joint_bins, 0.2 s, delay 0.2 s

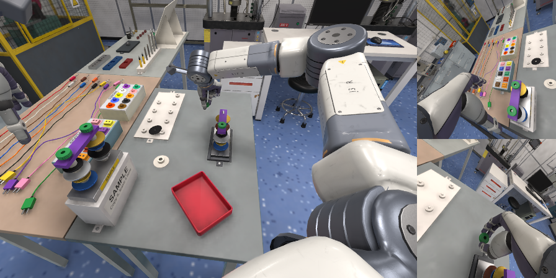R joints 108 51 -121 86 -116 72 -87, 641 -411 105, -1 0 -100, 63 -78 -1, 18, tips 16 31 124, 23 65 126, 6 63 125, -10 43 56, -22 42 51. L joints 105 29 -72 106 73 -101 73, 524 63 328, 0 0 -100, -100 0 0, 96, tips 15 12 123, 21 -106 124, 4 -106 125, -13 -107 122, -28 -104 102. Torso joints 604. Base. Head -36 45. Camera 116 -47 538, 58 -42 -70, -58 -81 0

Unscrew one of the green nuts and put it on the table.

116 120 128 116 129 126 140 7 128 128 128 128 128 128 128 128 128 128 128 128 128 128 128 128 128 128 128 128 128 128 255 128 128 128 128 128 128 128 128 128 128 128 128 128 128 128 128 128 128 128 128 128
